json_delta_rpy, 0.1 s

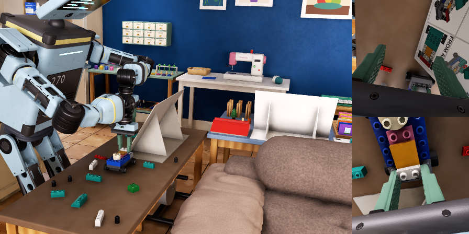R 396 -1 70, 1 0 -100, -100 0 -1, 30. L 329 148 157, -1 0 -100, 100 1 -1, 70. Base. Camera 1056 -1364 655, -29 92 -28, 95 31 4

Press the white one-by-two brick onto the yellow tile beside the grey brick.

{"right": {"position": {"x": 0.0, "y": 0.0, "z": 1.1}, "grip": 0.00}}
